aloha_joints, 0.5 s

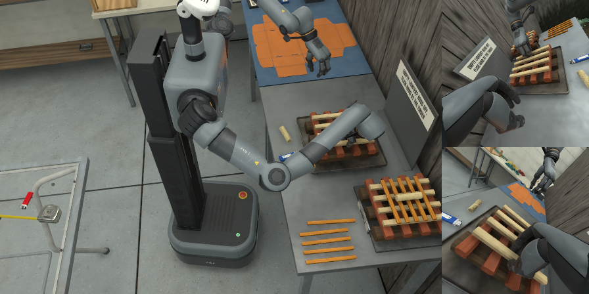R joints 52 32 -39 84 88 -83 -55, 583 -35 928, 0 1 -100, -21 98 1, 14, tips 16 32 123, 25 62 125, 6 62 124, -14 42 56. L joints 67 113 -78 141 92 -32 6, 463 266 1004, 1 0 -100, -77 63 -1, 25, tips 17 -26 124, 25 -67 125, 6 -68 124, -13 -40 67. Torso joints 664. Base. Camera 350 -1026 2100, -16 61 -77, 99 14 -9
[1.165, 1.969, -1.357, 2.453, 1.600, -0.558, 0.099, 0.26, 0.017, -0.026, 0.124, 0.025, -0.067, 0.125, 0.006, -0.068, 0.124, -0.013, -0.040, 0.067, 0.905, 0.564, -0.684, 1.466, 1.542, -1.446, -0.959, 0.14, 0.016, 0.032, 0.123, 0.025, 0.062, 0.125, 0.006, 0.062, 0.124, -0.014, 0.042, 0.056, 0.664, 0.000, 0.000, 0.000]

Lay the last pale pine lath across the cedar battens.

[1.165, 1.972, -1.357, 2.455, 1.601, -0.557, 0.099, 0.26, 0.017, -0.026, 0.124, 0.025, -0.067, 0.125, 0.006, -0.067, 0.124, -0.013, -0.040, 0.066, 0.919, 0.578, -0.666, 1.490, 1.556, -1.469, -0.934, 0.20, 0.016, 0.030, 0.124, 0.025, 0.065, 0.125, 0.006, 0.065, 0.124, -0.013, 0.042, 0.057, 0.664, 0.000, 0.000, 0.000]
